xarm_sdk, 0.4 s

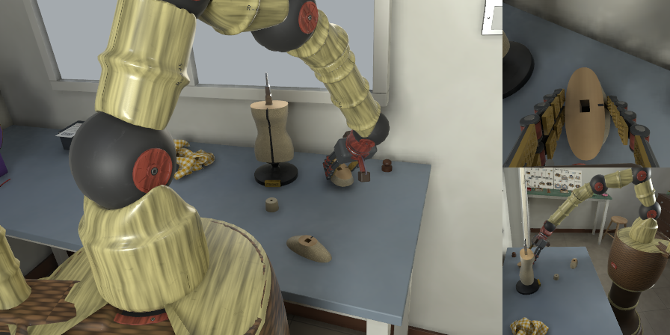R 719 -263 41, 63 25 -73, 34 -94 -3, 58. Base. Camera -430 -268 692, 86 20 -48, 16 -98 -11
arm.set_servo_cartesian([719.3, -262.8, 40.9, -178.0, -42.9, 18.8])
arm.set_gripper_position(376)
base.move(0.0, 0.0, 0.0)

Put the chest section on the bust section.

arm.set_servo_cartesian([723.4, -247.7, 114.2, -178.2, -42.7, 7.0])
arm.set_gripper_position(238)
base.move(-0.1, 0.0, 0.0)
